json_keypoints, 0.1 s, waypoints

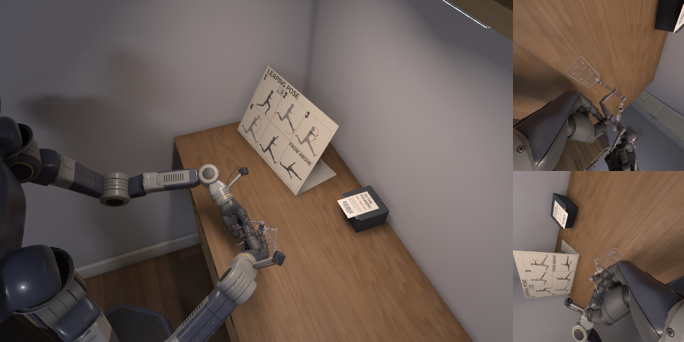R 556 -177 202, 38 93 -1, 45 -19 -87, 36, tips 15 12 125, 15 82 126, 6 43 74, -10 40 66, -21 39 60. L 571 -147 115, -7 -97 22, -24 23 94, 0, tips 16 -37 125, 16 -58 125, 6 -45 63, -10 -42 56, -22 -41 51. Base. Camera 262 -690 1093, 34 58 -74, 86 -52 -1
{"right": {"points": [510.6, -288.7, 203.5, 543.1, -172.0, 226.6, 568.1, -182.9, 177.4], "thumb": [15.0, 11.6, 124.5], "index": [14.8, 82.2, 125.7], "middle": [6.2, 43.5, 74.3], "ring": [-9.8, 40.1, 66.0], "little": [-21.3, 38.7, 60.0]}, "left": {"points": [579.4, -30.4, 88.7, 568.4, -145.0, 124.0, 573.2, -149.5, 105.1], "thumb": [16.5, -37.4, 124.8], "index": [16.3, -58.5, 125.3], "middle": [6.4, -44.6, 62.6], "ring": [-10.3, -42.5, 56.3], "little": [-21.8, -41.4, 51.3]}, "base": [0.0, 0.0, 0.000]}

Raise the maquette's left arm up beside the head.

{"right": {"points": [493.0, -320.7, 208.0, 524.7, -204.1, 232.3, 549.7, -214.1, 183.2], "thumb": [15.1, 11.5, 124.6], "index": [16.1, 81.6, 126.0], "middle": [6.2, 43.5, 74.5], "ring": [-9.8, 40.2, 65.9], "little": [-21.1, 38.7, 60.1]}, "left": {"points": [579.1, -28.3, 86.9, 567.2, -142.1, 125.6, 573.8, -148.3, 99.7], "thumb": [16.4, -29.7, 124.5], "index": [16.6, -65.0, 125.5], "middle": [6.4, -44.6, 63.3], "ring": [-10.3, -42.1, 57.2], "little": [-21.3, -41.1, 51.9]}, "base": [0.2, 0.6, 0.000]}
